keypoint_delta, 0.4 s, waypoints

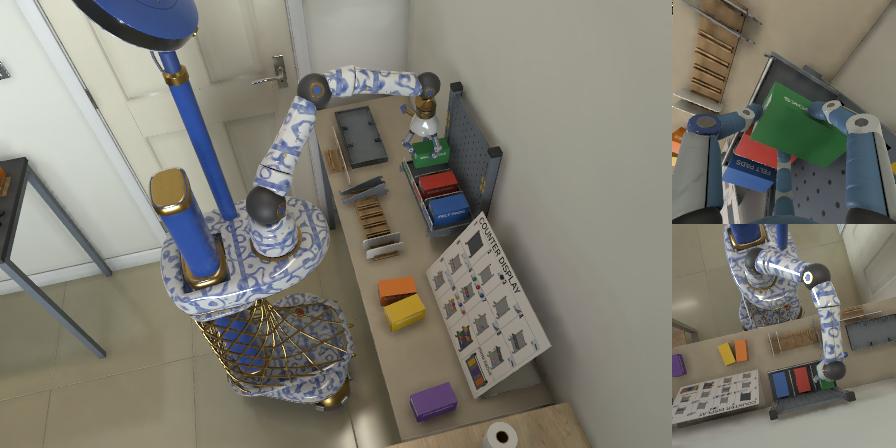R 190 1179 1207, 1 100 0, 98 -1 20, 58, tips 0 -35 146, 33 19 146, -33 19 147. Base. Camera 2217, -6 79 61, 100 8 0

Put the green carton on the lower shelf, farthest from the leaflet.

R492522497519501505490499499t500508498i485494496m516494496 B500500500
